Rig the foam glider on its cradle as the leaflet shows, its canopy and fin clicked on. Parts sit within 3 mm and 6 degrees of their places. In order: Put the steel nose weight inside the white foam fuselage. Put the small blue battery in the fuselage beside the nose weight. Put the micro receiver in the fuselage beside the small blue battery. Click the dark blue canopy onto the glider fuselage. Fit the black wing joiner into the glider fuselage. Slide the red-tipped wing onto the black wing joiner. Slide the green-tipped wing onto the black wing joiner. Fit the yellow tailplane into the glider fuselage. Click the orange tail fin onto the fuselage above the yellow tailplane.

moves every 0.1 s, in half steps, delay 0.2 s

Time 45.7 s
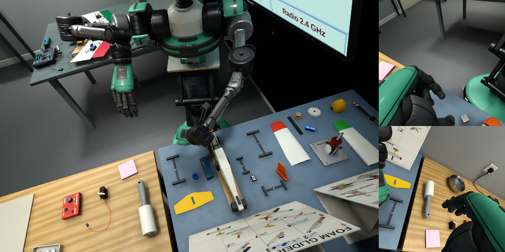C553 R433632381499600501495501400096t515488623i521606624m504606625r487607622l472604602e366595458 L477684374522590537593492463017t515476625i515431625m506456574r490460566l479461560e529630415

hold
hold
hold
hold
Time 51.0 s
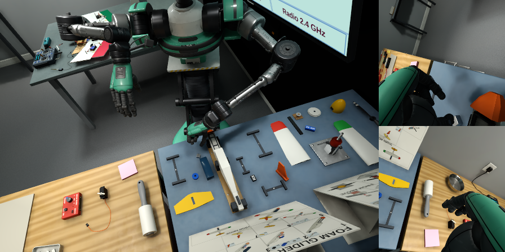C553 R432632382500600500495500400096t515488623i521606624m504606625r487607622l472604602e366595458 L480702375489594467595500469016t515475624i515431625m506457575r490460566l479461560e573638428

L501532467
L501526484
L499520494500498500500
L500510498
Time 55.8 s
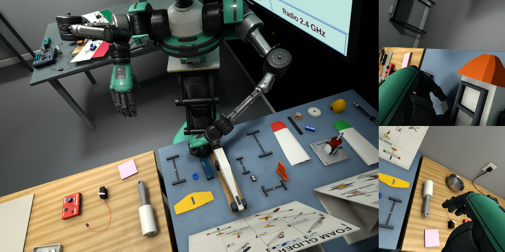C553 R432632382500600500495500400096t515488623i521606624m504606625r487607622l472604602e366595458 L480711367488594468595501468013t515473625i515433625m507456569r491460561l479460555e567644426

Li500499500m499500502l500500502
Lm500500502r500500502
Lm500499502r500500502
Lr500500502
Lr500500502
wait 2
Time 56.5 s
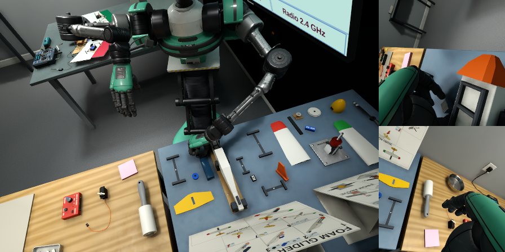C553 R432632382500600500495500400096t515488623i521606624m504606625r487607622l472604602e366595458 L480711367488594468595501468016t515475625i515431625m506457574r490460566l478461559e567644426

L498502500500502500500
L496504499500506498500
hold
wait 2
Lt500496500i500503500
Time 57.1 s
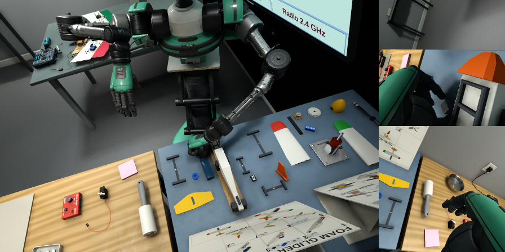C553 R432632382500600500495500400096t515488623i521606624m504606625r487607622l472604602e366595458 L480712367488594468594500466016t515475625i515431625m506457574r490460566l478461559e566644426

Lt500494500i500505500
Li500505500
Lt500495500i500506500
Lt501495500i501506500
Lt501495500i501506500
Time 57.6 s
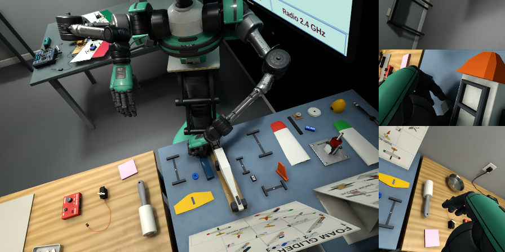C553 R432632382500600500495500400096t515488623i521606624m504606625r487607622l472604602e366595458 L480712367488594468594500466009t514470625i515435626m506457574r490460566l478461559e566644426

Lt501495500i501507500
Lt500497499i500505499
Lt500492497i501509497m500500498r500500498l501499498
Lt501491497i502510496m500500497r500500497
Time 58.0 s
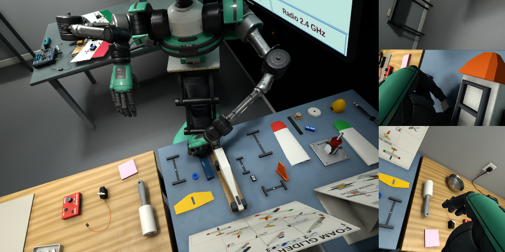C553 R432632382500600500495500400096t515488623i521606624m504606625r487607622l472604602e366595458 L480711367488594468594500466005t515467625i515438627m506456574r490460566l478461559e566644426

Lt501489497i502511496m500500497l501499497
Lm500500497r500500497
Lm500500497r500500497l500500498
Lm500500497r500500497l500500498
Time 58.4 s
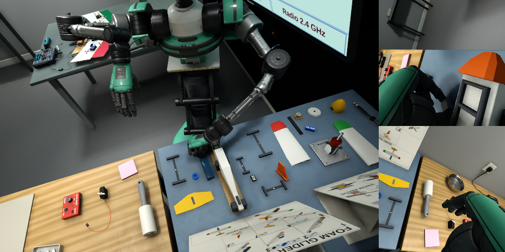C553 R432632382500600500495500400096t515488623i521606624m504606625r487607622l472604602e366595458 L480712367488594468594500466004t515467625i516439626m506456571r490460563l479460557e566644426

hold
Lm500500497r500500497l500499498
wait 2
L501480506500498500500m500500497r500499498l500499498
L503458514502494498500e520470500
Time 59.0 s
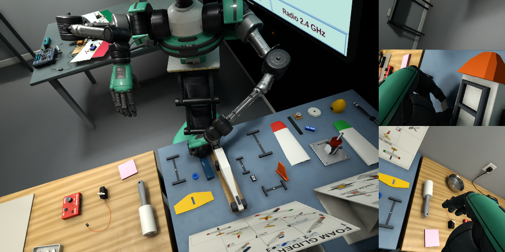C553 R432632382500600500495500400096t515488623i521606624m504606625r487607622l472604602e366595458 L480712367488594468594500466004t515466625i516439626m506456566r490460558l479459553e566644426

L505434532503488495500t501491498i501509498e533450501
L506424550507480493500t501492498r499498500
L510418569508470490500t501491497
L515422581512464487500t501490497i502511497m500499500
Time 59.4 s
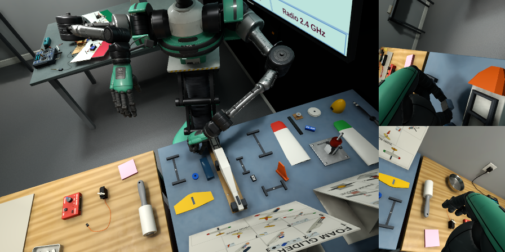C553 R432632382500600501495501400096t515488623i521606624m504606625r487607622l472604602e366595458 L481703371492595469596499471004t515466625i515439626m506456564r490459557l478458552e572636426

L526432588514460487500r500500499
L538446584516458487500m500499499r500500499
L557466560518456488500
L568486523518460490500
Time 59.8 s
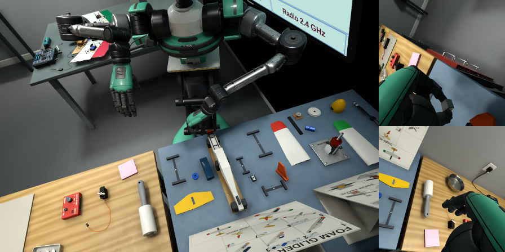C553 R432632382500600500495500400096t515488623i521606624m504606625r487607622l472604602e366595458 L485688387506597475600492495004t515466624i516439626m507455564r490457557l478458551e582626432

L554504473515466493500
L526514437511474496500e485496485
L506528438507484496500t501493498i501508497m500500501
L500534461t501494499i500507498m500501502r500500501l501501501
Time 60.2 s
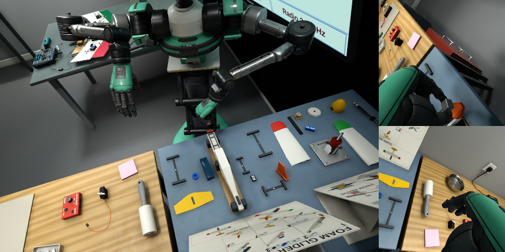C553 R432632383500600500495500400096t515488623i521606624m504606625r487607622l472604602e366595458 L497686389517598489597486520004t515466624i516439626m507455563r490457556l478458551e585624434

L501526485502498500500m500501503r500501502l501501502
L502510498m500501503r500501503
Li501507498m500500503l500501502
hold
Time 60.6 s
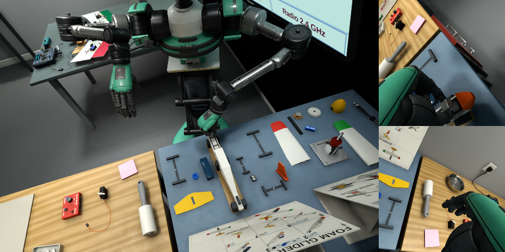C553 R432632382500600501495501400096t515488623i521606624m504606625r487607622l472604602e366595458 L497691382518598493596484524004t515467625i515439626m507456565r490458558l479459553e583625432

hold
L500506502495498495500
L498514502492498489500
L499514504
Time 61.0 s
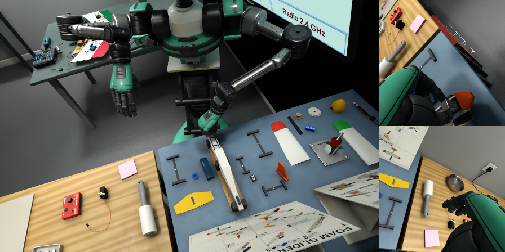C553 R432632382500600500495500400096t515488623i521606624m504606625r487607622l472604602e366595458 L497691382518598493596484525004t515467625i515439626m507456567r490459560l478460554e583625432

L498510500497500496500
L500506498
L497504495
L497500495498500500500
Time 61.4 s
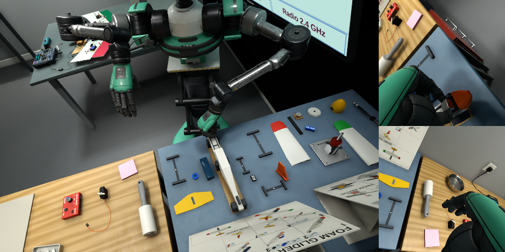C553 R432632382500600500495500400096t515488623i521606624m504606625r487607622l472604602e366595458 L497694383523597489595481526004t515467625i515439626m507456567r490459560l478460554e581626431

L497500496493500504500
L502502502482500512500
L505504505471500518500
L506506509469500519500
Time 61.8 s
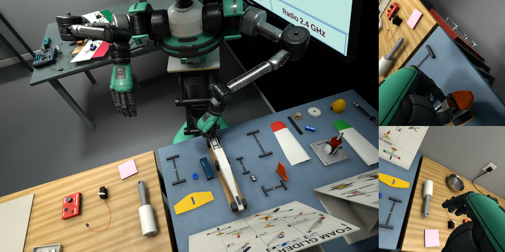C553 R432632382500600500495500400096t515488623i521606624m504606625r487607622l472604602e366595458 L496694381521597486595483527005t515467625i515440626m507456567r490459560l478460554e583626432

L504506509475500515500
L503504505
L500502502495500503500
hold
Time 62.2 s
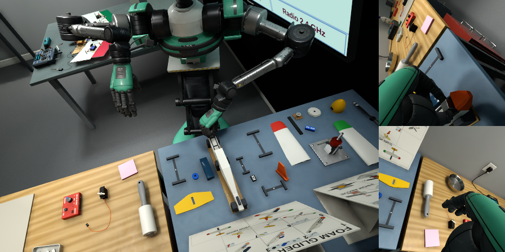C553 R432632382500600500495500400096t515488623i521606624m504606625r487607622l472604602e366595458 L497695382510594468596499528005t515467625i515440626m507456567r490459560l478460554e589629439

L500502502
hold
hold
hold
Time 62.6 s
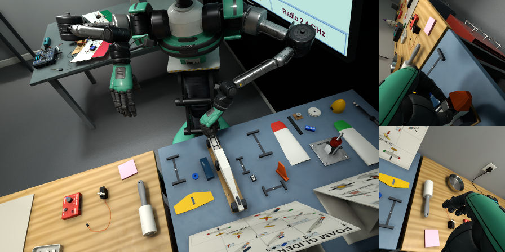C553 R432632382500600500495500400096t515488623i521606624m504606625r487607622l472604602e366595458 L497695383509594467596500528005t515467625i515439626m507456567r490459560l478460554e590629439

Lt500496499i500503499
Lt500499500i500500501
Lt500501500i500499500
Lt500502500i500499500
Lt501503500i500498499
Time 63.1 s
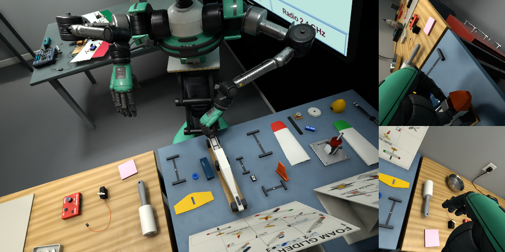C553 R432632382500600500495500400096t515488623i521606624m504606625r487607622l472604602e366595458 L497696383510594467596500528006t514468625i515438627m507456567r490459560l478460554e590629439

Lt501503500i500497500
Lt500507499i499493499m500500502r500500502l500500502
Lt500505499i500495499r500502503l500500503
Lt500503499m500500502r500502503
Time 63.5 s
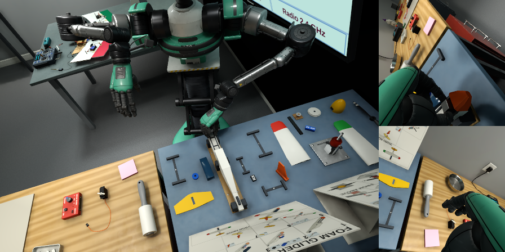C553 R432632382500600500495500400096t515488623i521606624m504606625r487607622l472604602e366595458 L497696383510594467596500528010t515471625i515436626m507456568r490459560l478460554e590629439

Lm500500502r500501503
L500484500t500499500m500500502l501500502
L500460500i499501500m500500502r500500502
L500442500m499500502r500500502
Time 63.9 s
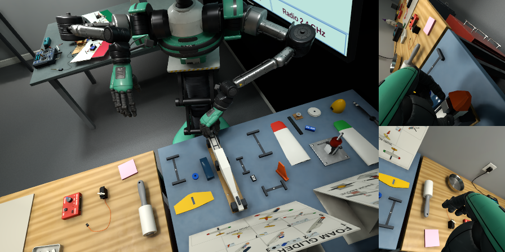C553 R432632382500600500495500400096t515488623i521606624m504606625r487607622l472604602e366595458 L497696383510594467596500528016t515475624i515431625m507456570r490460564l478460557e590629439

L500438502i500501500l500501501e502470502
L500452502m500500502
L500474500
hold
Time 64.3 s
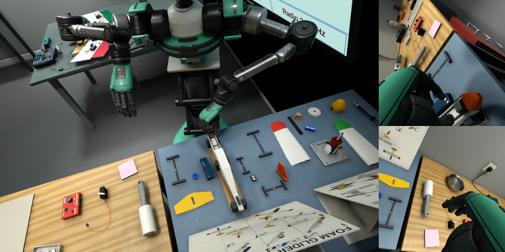C553 R432632382500600500495500400096t515488623i521606624m504606625r487607622l472604602e366595458 L497685383510594467596500528015t515474624i515432625m506456572r490460566l479461559e591624440

Lm500500501
hold
hold
Le500520502
Le499548506
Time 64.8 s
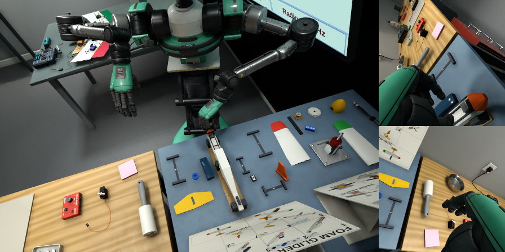C553 R432632382500600501495500400096t515488623i521606624m504606625r487607622l472604602e366595458 L497683383509594467596500528015t515474624i515432625m507456574r490460566l478461559e591624440

Le500560510
Le496560511
Le494560511
L498500500e490562510
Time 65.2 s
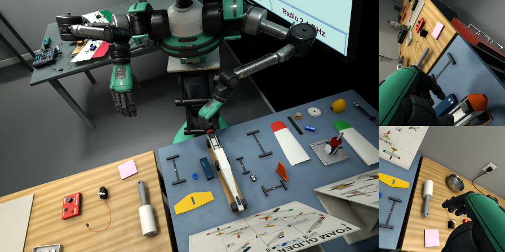C553 R432632382500600500495500400096t515488623i521606624m504606625r487607622l472604602e366595458 L497683383510594467596500528015t515474624i515432625m507456574r490460566l478461559e591634442

Le486562511
Le482564514
L500498500e479568515
Le473570516
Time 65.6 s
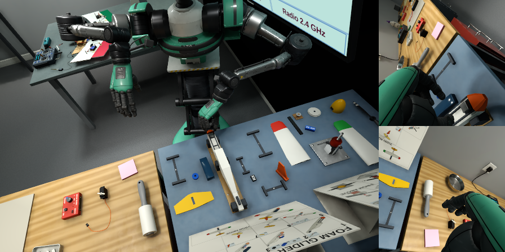C553 R432632382500600500495500400096t515488623i521606624m504606625r487607622l472604602e366595458 L497683383510594467596500528015t515474624i515432625m507456574r490460566l478461559e588646444

Le467574517
Le459574519
Le451576520
L500498500e443574522
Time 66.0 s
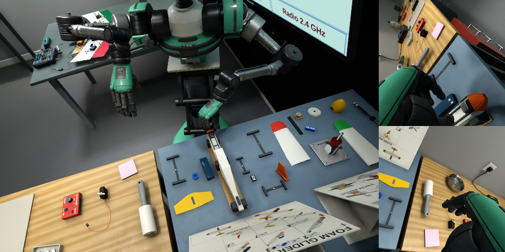C553 R432632382500600500495500400096t515488623i521606624m504606625r487607622l472604602e366595458 L497683383509594468596500528015t515474624i515432625m507456574r490460566l478461559e582661448

Le435572524
Le426570526
Le417566525
Le411558524
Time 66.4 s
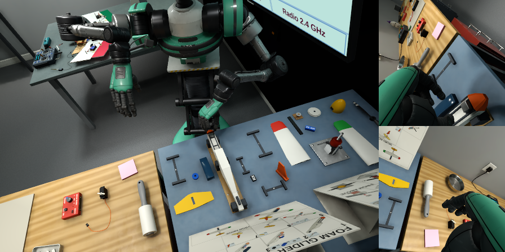C553 R432632382500600500495500400096t515488623i521606624m504606625r487607622l472604602e366595458 L497683383509594468596500528015t515474624i515432625m507456574r490460566l478461559e570676453

Le430540518
hold
hold
hold
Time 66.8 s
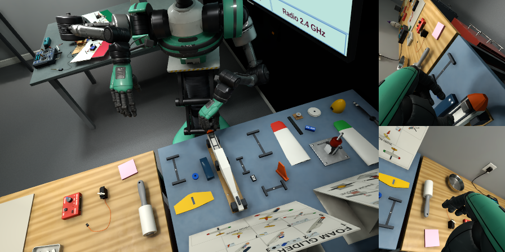C553 R432632382500600500495500400096t515488623i521606624m504606625r487607622l472604602e366595458 L497683383509594468596500528015t515474624i515432625m507456574r490460566l478461559e557684457

L518486500t500503500i500498500
L539476502500498500500
L568480504500492500500t500502500
L589494508500486500500e538502537
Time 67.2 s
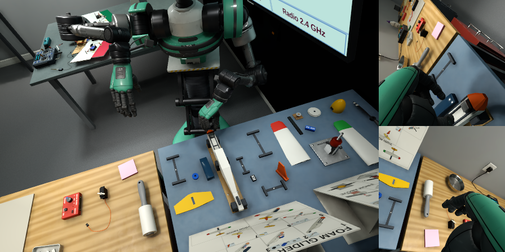C553 R432632382500600500495500400096t515488623i521606624m504606625r487607622l472604602e366595458 L499682383510594467596500529017t515475624i515431625m506456574r490460566l478461559e559683457

L608504508500482500500e542504553
L616510509500478500500e543502559
L618514506500476500500e541498561
L618516506500472500500e533500561
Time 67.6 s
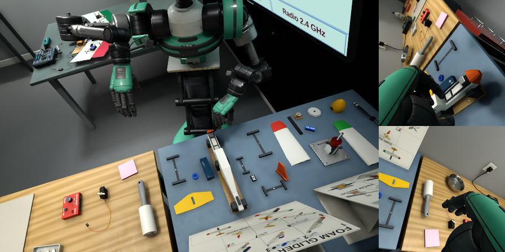C553 R432632382500600500495500400096t515488623i521606624m504606625r487607622l472604602e366595458 L518680384513594468593500538018t515477624i515430625m506456574r490460566l478461559e567684466

L618514506500470498500e526498556
L618514508500470498500e519498553
L618514508500470498500e514498548
L618514506500468500500
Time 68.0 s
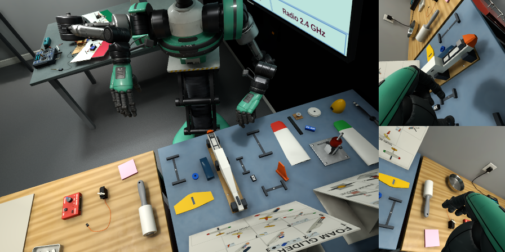C553 R432632382500600500495500400096t515488623i521606624m504606625r487607622l472604602e366595458 L542683385518594471584501555018t515477624i515430625m506456574r490460566l478461559e572683478

L618514506500468500500
L618514506500468498500
L618514506500470498500
L618514506500472498500
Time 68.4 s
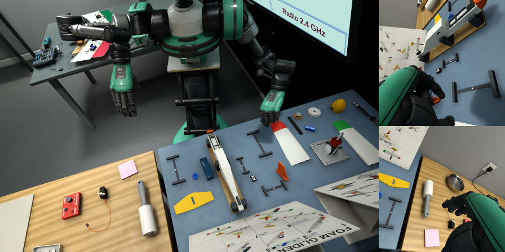C553 R432632382500600500495500400096t515488623i521606624m504606625r487607622l472604602e366595458 L566686387523594475570501571018t515477624i515430625m506456574r490460566l478461559e575683485

L618514506500474500500e507496507
L618516506500476500500e508496500
L609518506500480498500e510494498
L597518505500484498500
